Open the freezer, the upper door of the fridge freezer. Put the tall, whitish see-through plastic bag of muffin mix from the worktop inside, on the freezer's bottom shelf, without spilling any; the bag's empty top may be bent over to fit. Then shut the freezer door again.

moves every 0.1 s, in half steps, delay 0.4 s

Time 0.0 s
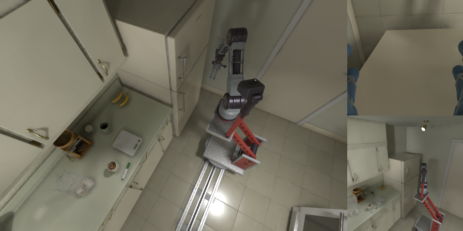C562 R593814539500600499452500412126t518426647i518574647m482574647r482426647e595673486

hold
B500503500
B500512500
B500525500
B500537500
B500547500
B500555500
B500560500
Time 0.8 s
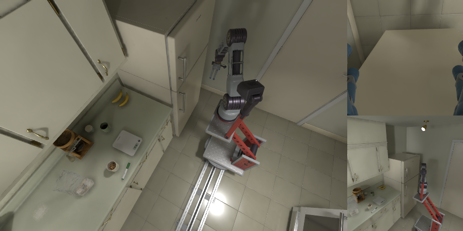C562 R590814534500600499452499412126t518426647i518574647m482574647r482426647e592673481

B499563500
B499564500
B500563500
B500559500
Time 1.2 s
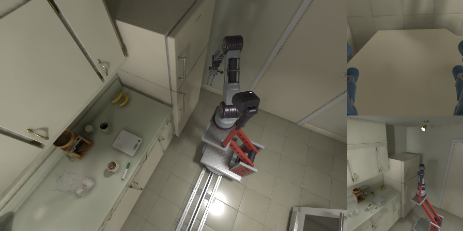C562 R581814517500600499452499412126t518426647i518574647m482574647r482426647e585673467

B500553500
B500544500
B500534500
B500522500
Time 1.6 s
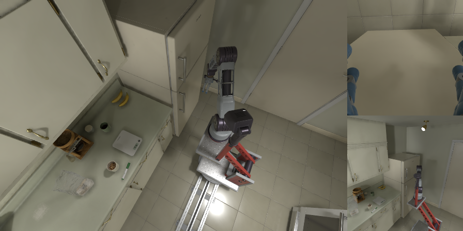C562 R566814490500600499452500412126t518426647i518574647m482574647r482426647e568673437

B500510500
hold
hold
hold
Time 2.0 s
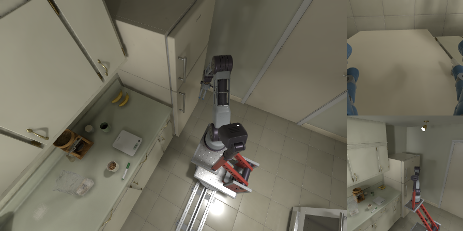C562 R559814476500600500452500412126t518426647i518574647m482574647r482426647e561673424

hold
hold
R500498498500502500500
R500492490498512502500
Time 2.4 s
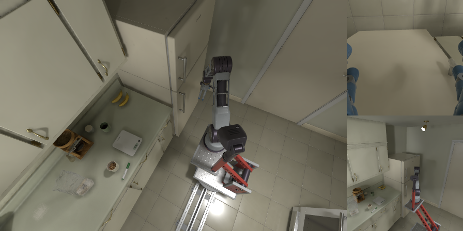C562 R559814476500600499452500412126t518426647i518574647m482574647r482426647e561673423

R499482480495526505500
R497472467491540509500
R493460456486554512500
R486450447483568516500
R479440440479578519500
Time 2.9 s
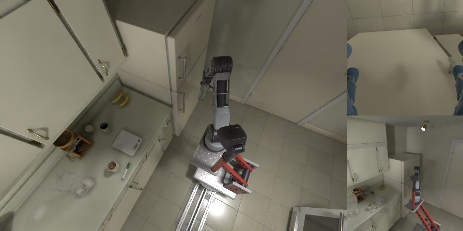C562 R559812474498600498444497417126t518426647i518574647m482574647r482426647e561671422

R469430437474588524500
R459420437469594528500
R453410438465598531500
R444400443460600536500
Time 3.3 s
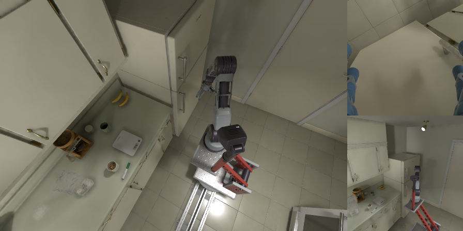C562 R555802463485598490413482455126t518426647i518574647m482574647r482426647e564663413

R441390450455598542500
R439384462455594546500
R444380471454588550500
R449378478453580553500
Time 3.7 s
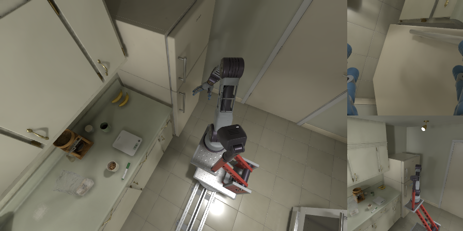C562 R544782449455589489413460530126t518426647i518574647m482574647r482426647e568653397

R458380485455570556500
R467384489459560554500
R477392492465550553500
R485404494470540548500
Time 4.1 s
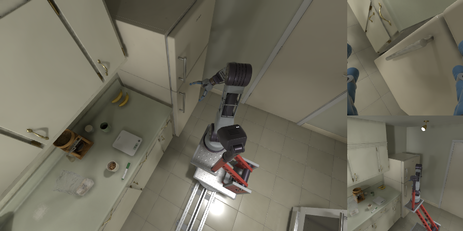C562 R531756443424565503469460586126t518426647i518574647m482574647r482426647e569645378

R493418495475532543500
R497432495482524536500
R498452498488516526500
R500470498491510517500
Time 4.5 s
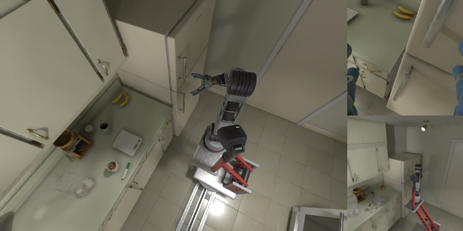C562 R526732441410537521516484597126t518426647i518574647m482574647r482426647e567642363

hold
hold
hold
hold
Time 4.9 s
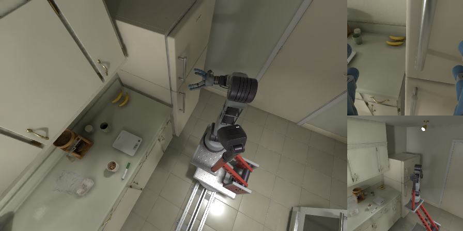C562 R525720441407522531531499595126t518426647i518574647m482574647r482426647e566641355

R486498510502500502500t500502500i500498500m500498500r500502500
R473496520501500504500t500506500i500494500m500494500r500506500
R459496532501500504500t500509500i500491500m500491500r500509500
R447494540501502506500t500510500i500490500m500490500r500510500
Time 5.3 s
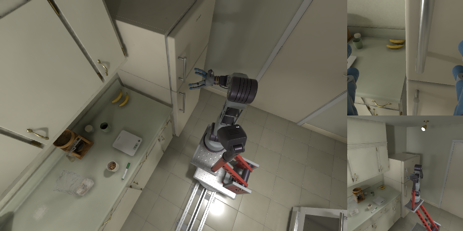C562 R525720441407521531532500595126t518426647i518574647m482574647r482426647e566641355

R440494547503502507500t500509500i500490500m500490500r500510500
R442494546503502507500t500507500i500490500m500490500r500510500
R456496538t500506500i500489500m500489500r500511500
R468496525501502504500t500505500i500490500m500490500r500510500
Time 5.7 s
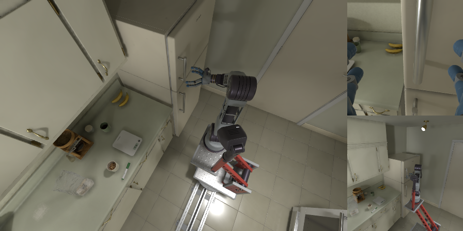C562 R516719447407518532532500595113t518436647i518564647m482564647r482436647e566641361

R484498514t500506500i500496500m500496500r500504500
Rt500507500i500496500m500496500r500504500
Rt500499500i500495500m500495500r500505500
Rt500508500i500480498m500480498r500520498
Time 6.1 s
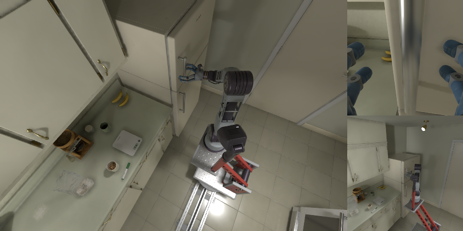C562 R506718455407514533533500594091t518444647i518552647m482552647r482448647e564642367

Rt500499500i500500499m500500499r500500499
Rt500508500i500494500m500494500r500506500
Rt500522499i500491501m500491501r500509501
Rt500518502i500492502m500492502r500508502
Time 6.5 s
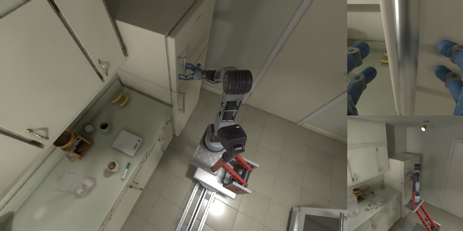C562 R506718456407513533533500594079t518449647i518543647m482543647r482457647e564642368

Rt500516502i500492502m500492502r500508502
Rt500515500i500492501m500492501r500508501
Rt500518498i500490500m500490500r500510500
Rt500518497i500489499m500489499r500511499
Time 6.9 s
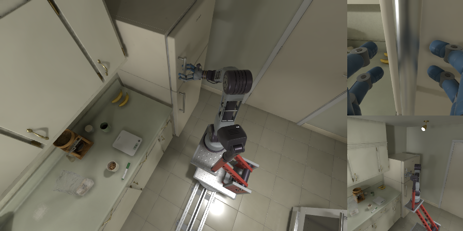C562 R506718456407513533533500594050t518468647i518534647m482534647r482466647e564642368

Rt500512498i500489499m500489499r500511499
Ri500490499m500490499r500510499
Ri500490499m500490499r500510499
Ri500490498m500490498r500510498
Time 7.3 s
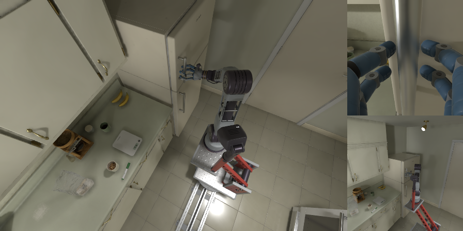C562 R506718456407513533533500594021t518487647i518524648m482524648r482476648e564642368

Ri500491498m500491498r500509498
hold
R502500498m500496499
R517500493500498498500m500494499
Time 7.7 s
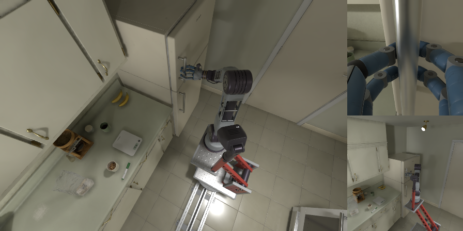C562 R506718456407513533533500594004t518494646i518514647m482514647r482486647e564642368

R539500484498496498500m500492498
R568502476499496496500m500488496r500501500
R596502468499494494500i500494498r500505498
R613504465497494493500t500503499i500490496r500509497
